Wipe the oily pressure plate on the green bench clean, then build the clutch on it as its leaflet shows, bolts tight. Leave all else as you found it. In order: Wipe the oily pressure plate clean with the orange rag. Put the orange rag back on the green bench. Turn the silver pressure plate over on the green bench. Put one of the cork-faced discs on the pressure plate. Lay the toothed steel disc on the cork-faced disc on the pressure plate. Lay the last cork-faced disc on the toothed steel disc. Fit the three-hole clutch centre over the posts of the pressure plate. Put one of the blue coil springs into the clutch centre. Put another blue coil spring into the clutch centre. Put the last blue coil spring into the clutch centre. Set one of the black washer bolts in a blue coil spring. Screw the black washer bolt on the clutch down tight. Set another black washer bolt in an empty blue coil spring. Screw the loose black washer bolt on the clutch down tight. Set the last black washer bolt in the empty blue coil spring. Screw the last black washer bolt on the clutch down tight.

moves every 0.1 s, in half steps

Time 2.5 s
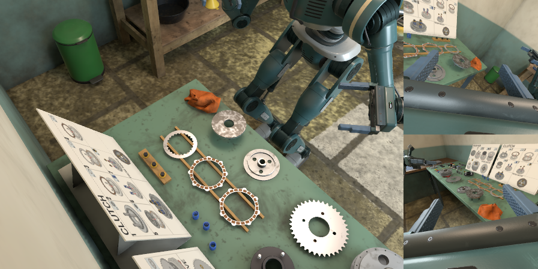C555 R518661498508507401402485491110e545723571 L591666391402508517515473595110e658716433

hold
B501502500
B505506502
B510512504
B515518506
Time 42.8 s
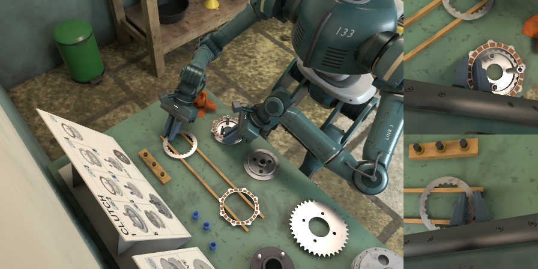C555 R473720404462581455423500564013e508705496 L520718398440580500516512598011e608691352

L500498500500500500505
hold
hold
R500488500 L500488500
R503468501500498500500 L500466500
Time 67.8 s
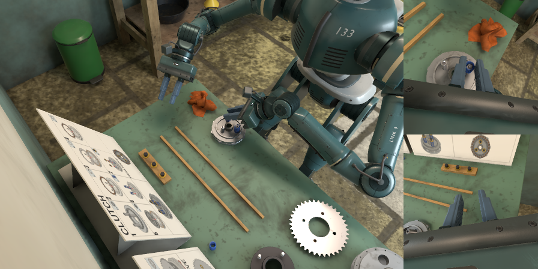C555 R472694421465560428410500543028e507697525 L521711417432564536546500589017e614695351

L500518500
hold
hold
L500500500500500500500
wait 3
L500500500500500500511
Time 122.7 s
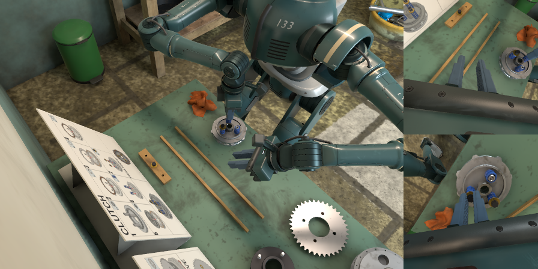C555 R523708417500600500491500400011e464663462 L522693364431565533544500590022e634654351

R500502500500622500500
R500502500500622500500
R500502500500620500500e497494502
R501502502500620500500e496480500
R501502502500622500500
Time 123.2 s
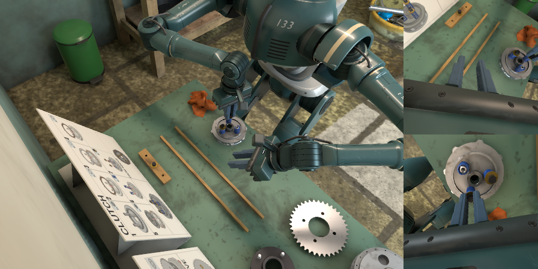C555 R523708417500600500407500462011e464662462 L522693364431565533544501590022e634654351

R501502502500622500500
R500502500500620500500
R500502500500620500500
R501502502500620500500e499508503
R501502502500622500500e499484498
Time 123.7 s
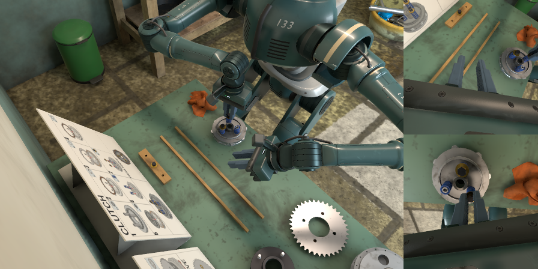C555 R523708417500600500417500556011e464664463 L522693364431565533544501590022e634654351

R501502502500622500500
R501502502500622500500
R500502500500622500500
R500502500500620500500
R500502500500612500500
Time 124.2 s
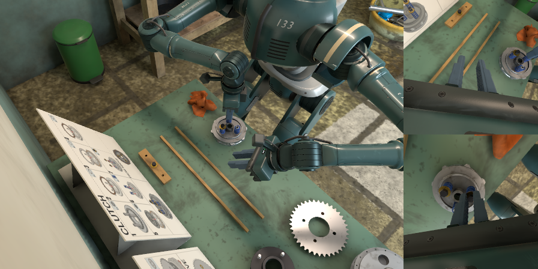C555 R523708417500600500521500598011e464664463 L522693364431565533544501590022e634654351

R500502500500572500500
R500502500500530500500
hold
hold
R502502499500498500510
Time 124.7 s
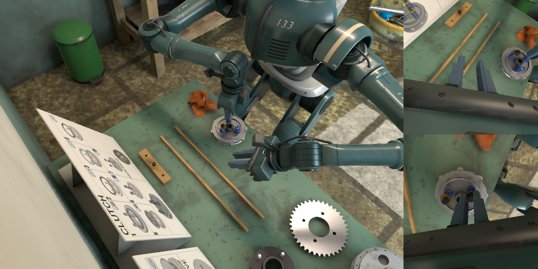C555 R523708417500600500543500590011e464665463 L522693364431565533544501590022e634654351

R500502500500498500508
R500502500
hold
R500500500500490500500
R500498500500450500500
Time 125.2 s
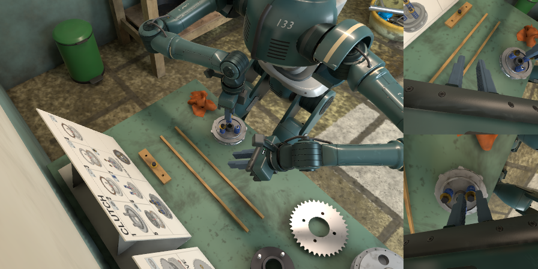C555 R523708417500600500537500593019e464665463 L522693364431565533544501590022e634654351

R500494500500406500500
R499494498500384500500
R499498498500380500500
R500500500500378500500
R500500500498378501500
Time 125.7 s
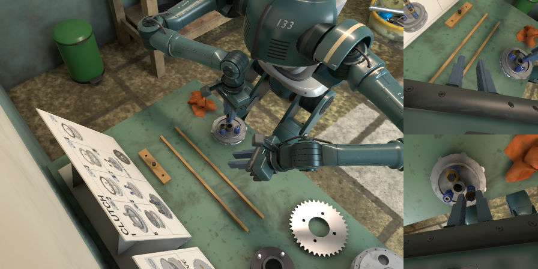C555 R523708417500600500439500579019e464662463 L522693364431565533544501590022e634654351

R500500500498380501500
R500500500500378500500
R500500500500378500500
R500500500500380500500
R500500500500378500500
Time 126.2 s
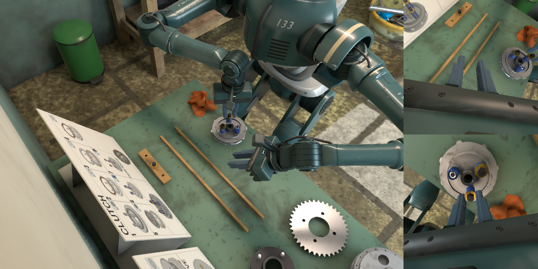C555 R523708417500600500402500482019e463659463 L522693364431565533544501590022e634654351

R500500500500378500500
R500500500500380500500
R501500502500378500500
R501500502500378500500
R500500500500378500500
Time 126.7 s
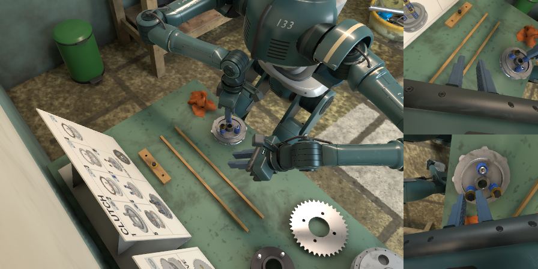C555 R523708417500600500471500404019e463657462 L522693364431565533544501590022e634654351

R500500500500380500500
R500500500500380500500
R500500500500380500500
R500500500500378500500
R500500500500378500500
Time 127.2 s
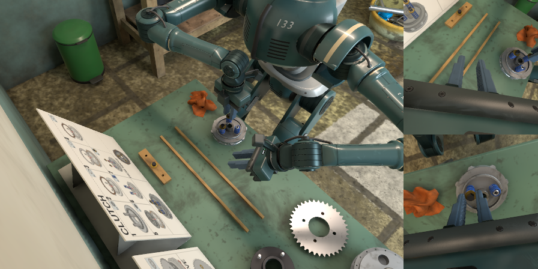C555 R523708417500600500571499430019e463655462 L522693364431565533544501590022e634654351

R498500501500378500500
R498500501500378500500
R500500500500386500500
R500500500500426500500
hold
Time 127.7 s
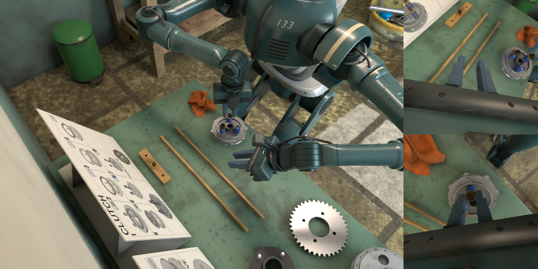C555 R523708417501600500600499509019e463654463 L522693364431565533544501590022e634654351

R500500500
hold
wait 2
R500500500500548500481
R500500500500594500500
R500500500500616500500
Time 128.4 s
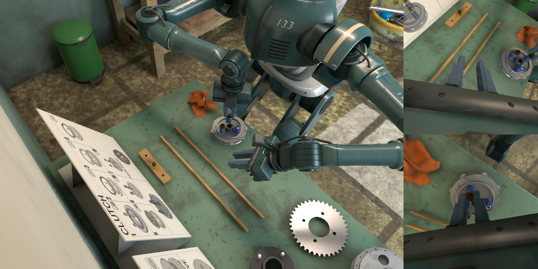C555 R523707417500600500597499477012e463654463 L522693364431565533544501590022e634654351

R500500500500620500500
R500500500500620500500
R500500500500620500500
R500500500500620500500
R500500500500620500500
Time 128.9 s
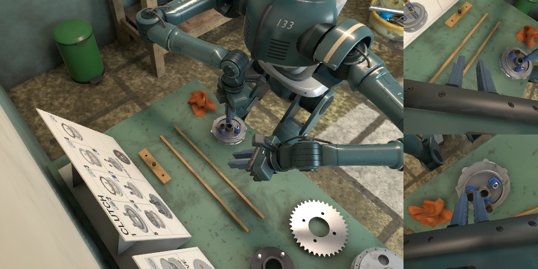C555 R523708417500600500526499403011e463655463 L522693364431565533544501590022e634654351

R500500500500618500500
R500500500500620500500
R500500500500620500500
R500500500500620500500
R500500500500620500500
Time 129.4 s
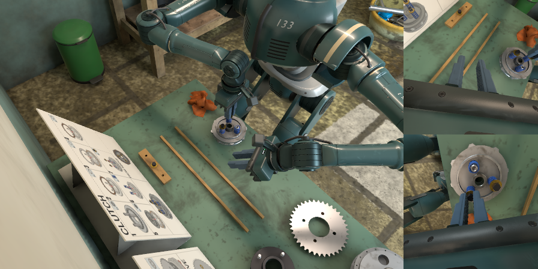C555 R523708417500600500427500431011e463657462 L522693364431565533544500590022e634654351

R500500500500618500500
R500500500500620500500e501518502
R500500500500620500500
R500500500500620500500
R500500500500620500500
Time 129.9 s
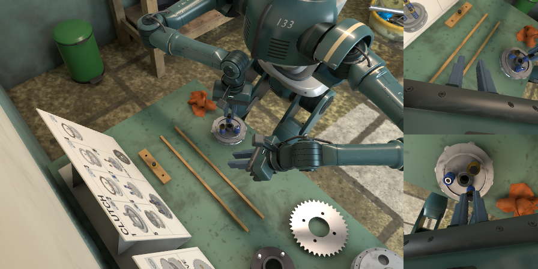C555 R523708417500600500405500531011e464660462 L522693364431565533544501590022e634654351

R500500500500620500500
R500500500500620500500
R500500500500618500500
R500500500500618500500
R500500500498620501500
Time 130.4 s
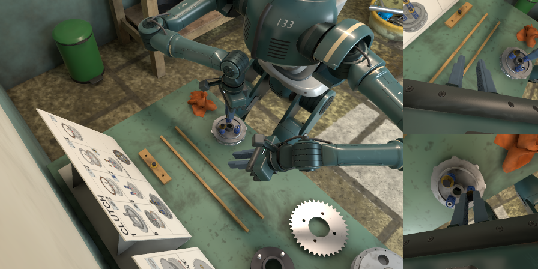C555 R523708417500600500482500598011e464663463 L522693364431565533544501590022e634654351

R500500500498604501510
R502500499500522500508
R500500500500434500500
R500500500500386500500
R500500500500376500500
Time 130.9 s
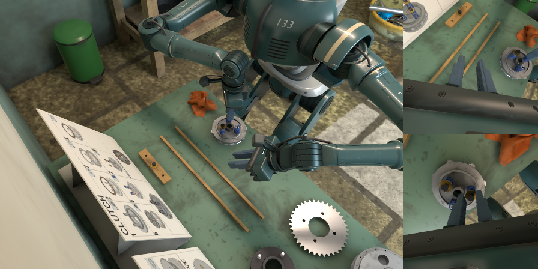C555 R523708417500600500480500598019e464663463 L522693364431565533544501590022e634654351

R500502500500374500500
R500500500500376500500
R500500500500376500500
R500500500500376500500
R500500500500376500500
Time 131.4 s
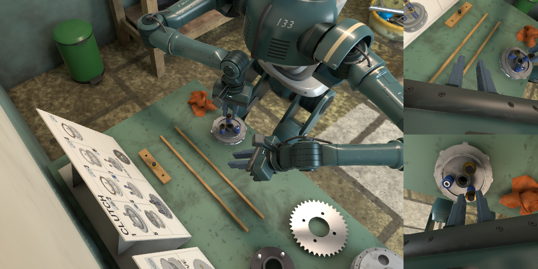C555 R523708417500600500403500524019e463660463 L522693364431565533544501590022e634654351

R500500500500374500500
R500500500500374500500
R500500500500376500500
R500500500500376500500
R500500500500376500500
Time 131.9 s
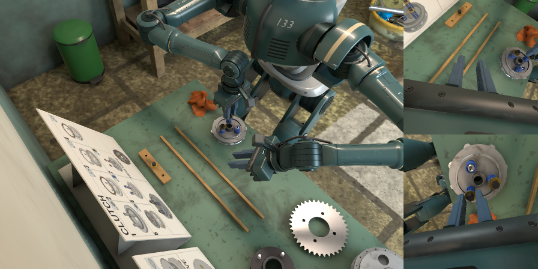C555 R523708417500600500436500423019e463657463 L522693364431565533544501590022e634654351

R500500500500376500500
R500500500500376500500
R500500500500376500500
R500500500500374500500
R501500502500374500500
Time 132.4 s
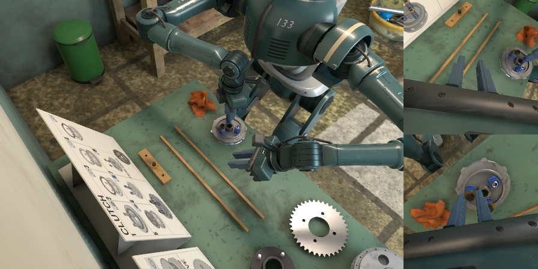C555 R523708417500600500542500409019e463655463 L522693364431565533544501590022e634654351

R501500502500376500500
R498500501500376500500
R498500501500376500500
R500500500500376500500
R500500500500382500500
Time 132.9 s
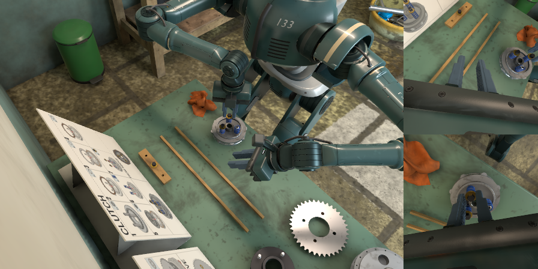C555 R523708417501600500600499498019e463653463 L522693364431565533544501590022e634654351

R499500498500424500500
hold
hold
hold
R500500500500550500481
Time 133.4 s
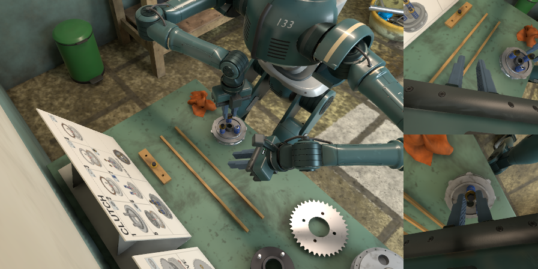C555 R523708417501600500595499530019e463653463 L522693364431565533544501590022e634654351

R500500500500600500500
R501500502500622500500
R500500500501624502500
R502500499500624500500
R502500499500624500500
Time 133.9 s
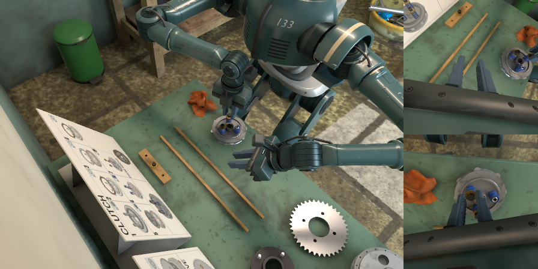C555 R523708417500600500577500436015e463654462 L522693364431565533544501590022e634654351

R500500500500626500500
R500500500500626500500
R500500500500624500500e502512499
R500500500500624500500
R500500500500626500500
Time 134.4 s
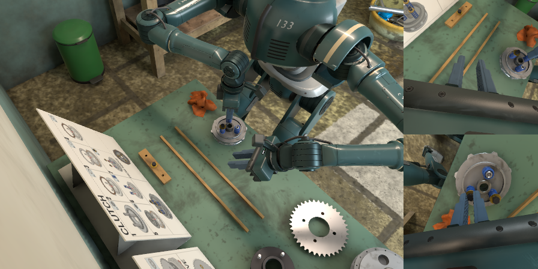C555 R523708417500600500486500401011e463656462 L522693364431565533544501590022e634655351

R500500500500624500500
R500500500500624500500
R500500500500624500500
R499500498500624500500
R499500498500624500500
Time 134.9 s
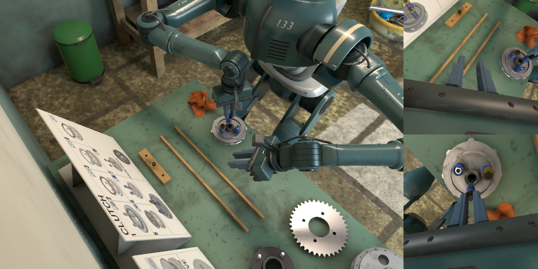C555 R523708417500600500402500480011e463658463 L522693364431565533544501590022e634655351

R499502498500626500500e501516502
R500502500500626500500
R500502500500624500500
R500502500500624500500
R500502500500626500500
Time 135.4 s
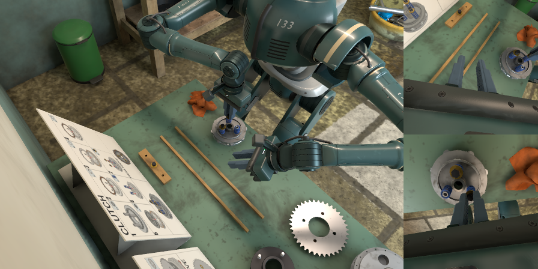C555 R523708417500600500440500580011e464661463 L522693364431565533544501590022e634654351

R500502500500626500500
R500502500500626500500
R500502500500608500510
R500500500500524500508
R500500500500434500500
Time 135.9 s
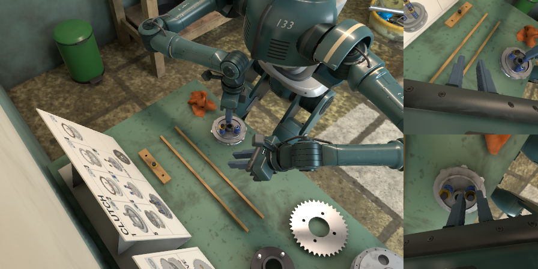C555 R523708417500600500520500598019e464664463 L522693364431565533544500590022e634654351

R500500500500386500500
R500500500500376500500
R500500500500376500500
R500500500500376500500
R500500500500376500500
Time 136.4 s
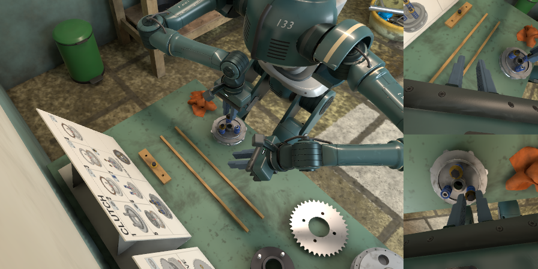C555 R523708417500600500424500565019e464661463 L522693364431565533544501590022e634654351

R500500500500374500500
R500500500500374500500
R500500500500376500500
R500500500500376500500
R500500500500376500500
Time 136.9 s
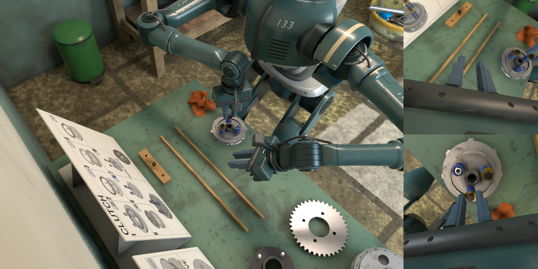C555 R523708417500600500409500459019e463658462 L522693364431565533544501590022e634654351

R501500502500376500500
R501500502500374500500
R500500500500374500500
R500500500500376500500
R500500500500376500500
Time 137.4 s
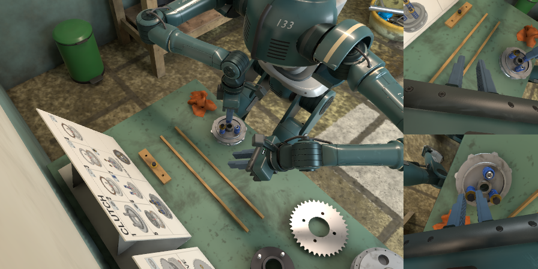C555 R523708417500600500497500400019e463656462 L522693364431565533544501590022e634654351

R500500500500374500500
R500500500500376500500
R498500501500376500500
R498500501500374500500
R500500500500376500500
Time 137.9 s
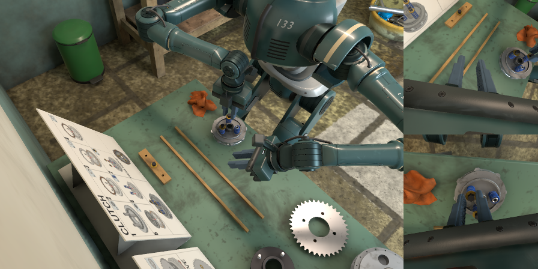C555 R523708417500600499589500454019e463654463 L522693364431565533544501590022e634654351

R500500500501376502500
R500500500501384502500
R500500500500424500500
hold
hold
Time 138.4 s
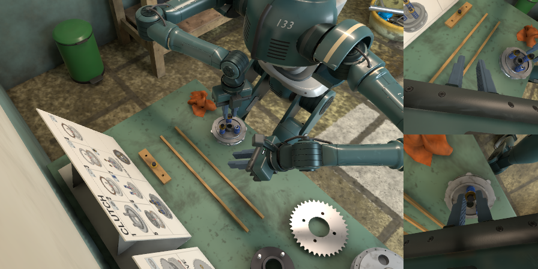C555 R523708417500600500595500530019e463653463 L522693364431565533544501590022e634654351

hold
R500500500500550500481
R500500500500600500500
R500500500500622500500
R500500500500624500500
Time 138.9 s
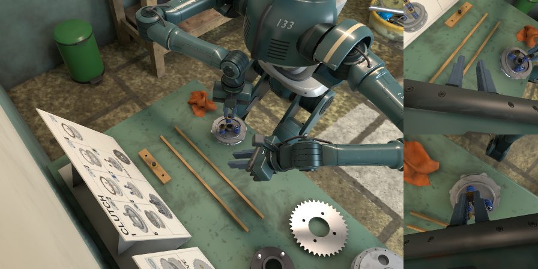C555 R523708417500600500597500475012e463654463 L522693364431565533544501590022e634654351

R500500500500624500500
R500500500500626500500
R500500500500626500500
R500500500500624500500
R500500500500624500500
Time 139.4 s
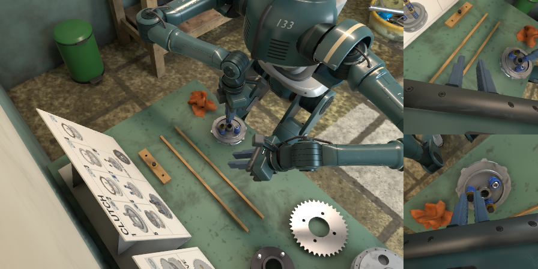C555 R523708417500600500519500402012e463655462 L522693364431565533544501590022e634654351

R500500500500624500500
R500500500500624500500
R500500500500626500500
R500500500500624500500
R500500500500624500500e499518503
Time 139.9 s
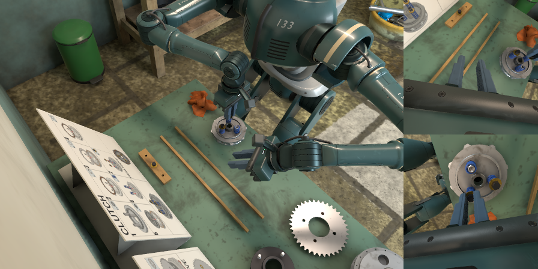C555 R523708417500600500420500440012e463657462 L522693364431565533544500590022e634654351

R500500500500624500500
R500500500500626500500
R500500500500626500500
R500500500500624500500
R500500500500624500500
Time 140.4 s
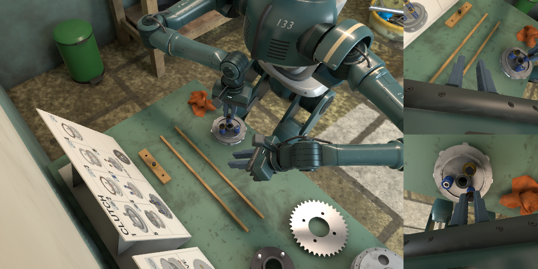C555 R523708417500600500411500545012e464661463 L522693364431565533544501590022e634654351

R500500500498624501500
R500500500498624501500
R500500500500624500500
R502500499499624498500
R502500499500610500510
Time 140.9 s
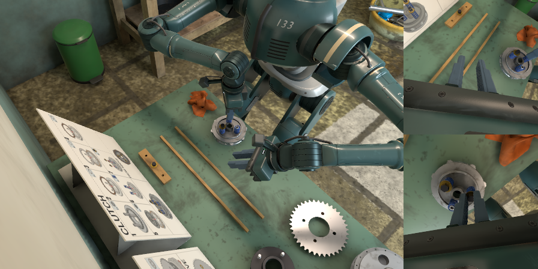C555 R523708417500600500501500600012e464664463 L522693364431565533544500590022e634654351

R500500500500526500507
R500500500500434500500
R500500500500386500500
R500500500500376500500
R500500500500376500500
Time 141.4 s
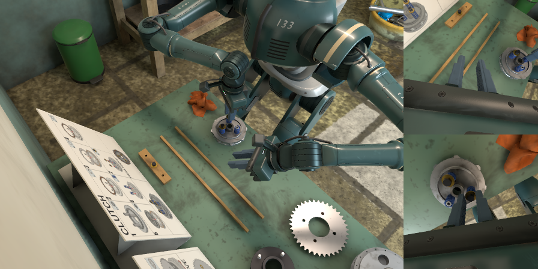C555 R523708417500600500458500591019e464662463 L522693364431565533544501590022e634654351

R500500500500374500500
R500500500500374500500
R500500500500376500500
R500500500500376500500
R500500500500376500500
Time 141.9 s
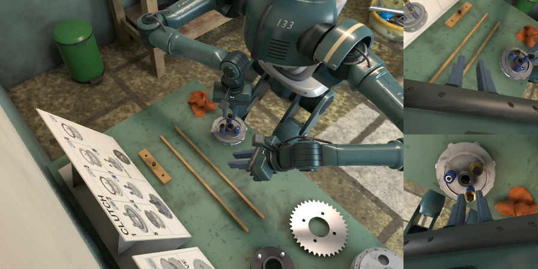C555 R523708417500600500400500502019e463659463 L522693364431565533544501590022e634654351

R500500500500376500500
R500500500500376500500
R500500500500374500500
R500500500500374500500
R501500502500374500500
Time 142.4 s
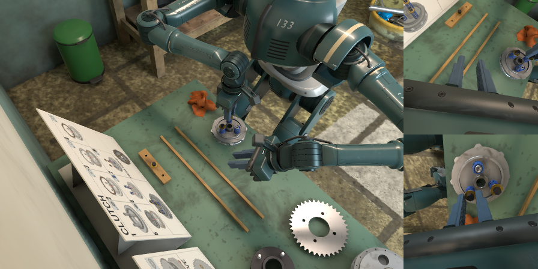C555 R523708417500600500455500411019e463657462 L522693364431565533544501590022e634654351

R501500502500376500500
R500500500500376500500
R500500500500376500500
R498500501500376500500
R498500501500374500500
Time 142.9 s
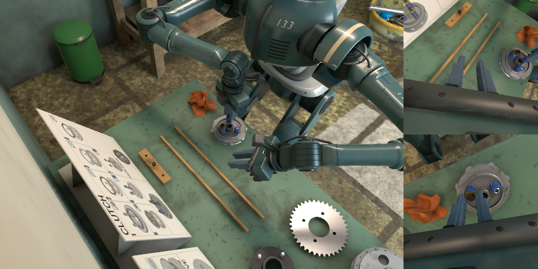C555 R523708417500600500560500420019e463655462 L522693364431565533544501590022e634654351

R500500500500374500500
R500500500500376500500
R500500500500376500500
R500500500501384502500
R500500500501426502500
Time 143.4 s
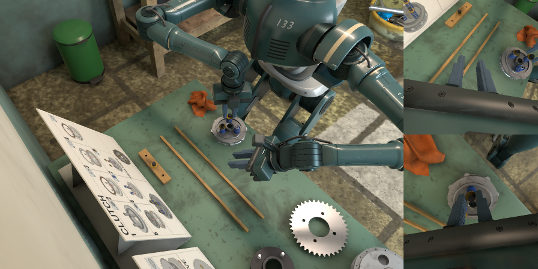C555 R523708417500600500598500518019e463653462 L522693364431565533544501590022e634654351

R500500500500470500500
hold
hold
R500500500500460500500
R499500498500424500481
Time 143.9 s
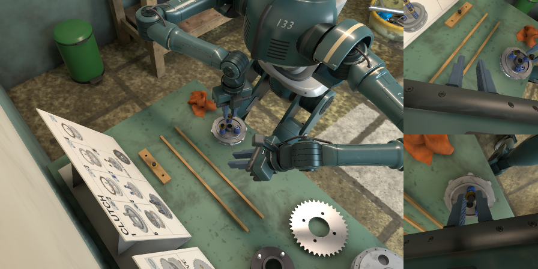C555 R523708417500600500592500540019e463653462 L522693364431565533544501590022e634654351

R499500498500438500500
R500500500
R500500500500496500500
R500500500500508500500
R500500500500548500500
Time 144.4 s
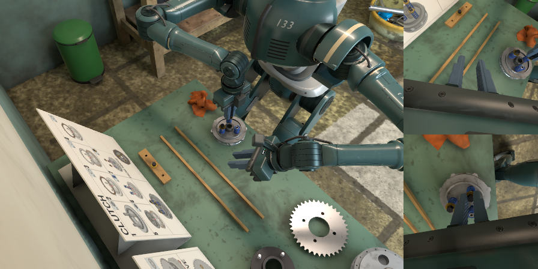C555 R523708417500600500578500562011e463653462 L522693364431565533544501590022e634654351

R500500500500594500500
R500500500500618500500
R500500500500622500500
R500500500500622500500
R500500500500622500500
